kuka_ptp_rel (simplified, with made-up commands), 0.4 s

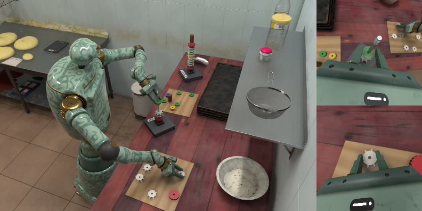R joints 85 46 -122 83 24 -31 -78, 618 -318 827, 71 6 -71, 9 -100 0, 37. L joints 82 43 -84 132 65 -83 -94, 465 69 1035, 59 -38 -71, -53 -85 1, 36. Torso joints 346. Base. Camera 614 -1205 2120, -9 75 -66, 100 8 -4

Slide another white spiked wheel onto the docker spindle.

R: PTP_REL {A1 0.02, A2 -0.08, A3 -0.04, A4 -0.19, A5 0.05, A6 0.15, A7 -0.08}
R: GRIP(33.4)
L: PTP_REL {A1 -7.88, A2 -0.37, A3 -3.24, A4 -3.20, A5 -12.12, A6 5.34, A7 -1.38}
L: GRIP(30.6)
